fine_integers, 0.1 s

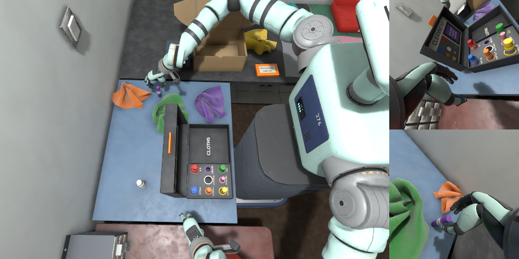R 575 -275 85, 0 -1 -100, 100 -1 0, 35, tips 13 16 104, 18 63 106, 3 63 105. L 422 288 131, 1 0 -100, -57 82 -1, 40, tips 13 -13 105, 18 -66 106, 3 -66 105. Base. Camera 429 262 870, -2 -39 -92, -100 1 2
57529,-27506,8479,22266,22146,-98,3452,1297,1578,10415,1798,6280,10559,330,6300,10509,42165,28794,13125,-9412,29909,-63,4008,1261,-1318,10461,1797,-6572,10566,324,-6599,10542,0,0,0

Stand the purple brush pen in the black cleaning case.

57383,-27519,7221,22276,22131,-84,3447,1309,1583,10416,1797,6275,10561,328,6240,10483,42157,28784,13133,-9412,29910,-72,4076,1270,-1294,10462,1796,-6530,10564,327,-6640,10539,-4,1,0
